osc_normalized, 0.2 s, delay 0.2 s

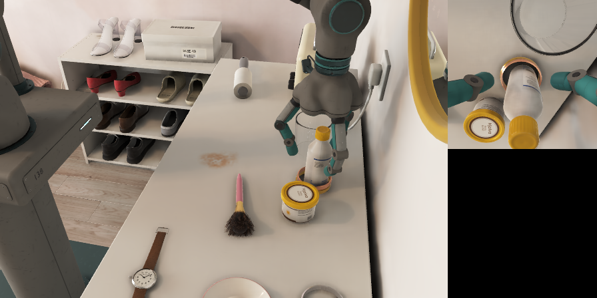R 678 111 81, 0 0 -100, 100 -8 0, 82, tips 0 -51 179, 44 26 179, -44 26 179. Camera 652 -564 568, -20 78 -59, 97 23 -2

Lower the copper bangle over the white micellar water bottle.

[-0.165, 0.001, 0.238, 0.000, 0.000, 0.000, 0.11, 0.000, 0.000, 0.000, 0.000, 0.000, 0.000, 0.000, 0.000, 0.000]
